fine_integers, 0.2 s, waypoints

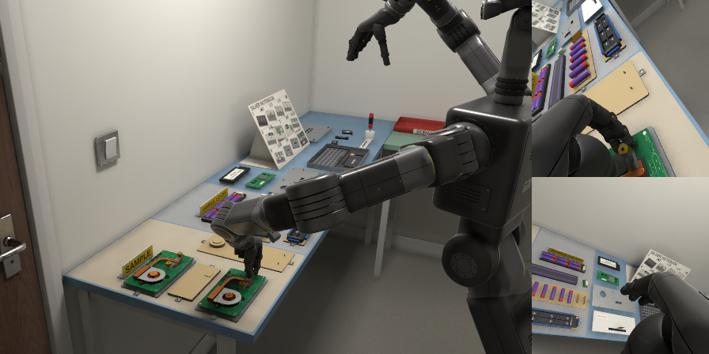R 370 8 551, 0 0 -100, 100 0 0, 96, tips 15 -12 123, 21 106 124, 4 106 125, -13 107 122, -28 104 102. L 393 415 35, 0 0 -100, -44 90 0, 5, tips 14 -38 125, 24 -58 126, 7 -58 125, -10 -43 56, -22 -41 51. Base. Camera -377 1147 725, 65 -66 -37, -70 -71 3
36974,760,55130,22191,22236,-26,9600,1493,-1203,12306,2112,10563,12424,394,10632,12533,-1255,10667,12163,-2815,10435,10223,39318,41477,3537,-7110,30572,-56,508,1442,-3761,12481,2394,-5756,12624,656,-5782,12498,-992,-4285,5594,-2171,-4149,5103,0,0,0

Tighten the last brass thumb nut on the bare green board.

36991,743,55119,22192,22239,-38,9600,1492,-1200,12307,2113,10562,12425,393,10631,12533,-1256,10666,12164,-2815,10434,10224,39414,41365,3499,1396,31330,-129,0,1399,-5103,12041,2217,-4980,12344,630,-5202,12255,-1004,-4312,5574,-2124,-4116,5138,-3,9,0
